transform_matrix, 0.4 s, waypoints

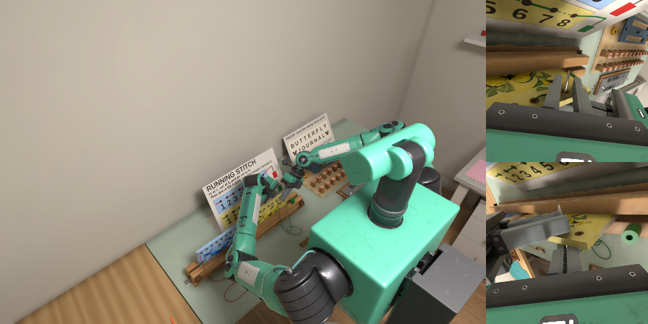R 571 -192 141, -1 61 -79, 0 -79 -61, 3. L 608 -184 141, 0 -61 -79, 1 -79 61, 18. Base. Camera -138 554 1279, 60 -45 -66, -63 -77 -5
right matrix: 1.000 0.003 -0.007 0.571 0.007 -0.789 0.615 -0.192 -0.004 -0.615 -0.789 0.141; gripper: 0.003
left matrix: 1.000 0.012 0.001 0.608 0.010 -0.789 -0.615 -0.184 -0.007 0.615 -0.789 0.141; gripper: 0.018
base: 0.000 0.000 0.000

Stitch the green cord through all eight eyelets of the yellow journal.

right matrix: 1.000 0.004 -0.008 0.571 0.008 -0.789 0.614 -0.192 -0.004 -0.614 -0.789 0.141; gripper: 0.000
left matrix: 1.000 0.012 0.001 0.608 0.010 -0.789 -0.614 -0.183 -0.006 0.614 -0.789 0.141; gripper: 0.000
